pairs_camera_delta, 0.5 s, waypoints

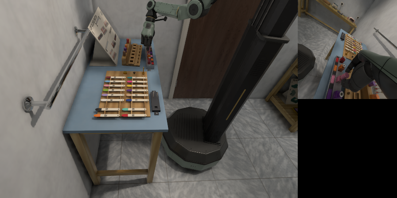R -1 -375 1182, -8 71 70, -25 66 -71, 12, tips 19 34 149, 21 78 150, 8 53 89, -13 48 80. Base. Camera 1415, 6 -72 -69

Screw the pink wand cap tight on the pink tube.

position x=+1 y=+0 z=-2 rotation rx=+2.6 ry=-25.3 rz=-26.1 grip=+1 thumb thumb_x=+0 thumb_y=+0 thumb_z=+0 index index_x=+1 index_y=-1 index_z=+0 middle middle_x=+0 middle_y=+0 middle_z=+0 ring ring_x=+0 ring_y=+0 ring_z=-1 | base forward=+0 left=+0 turn_left=+0.0
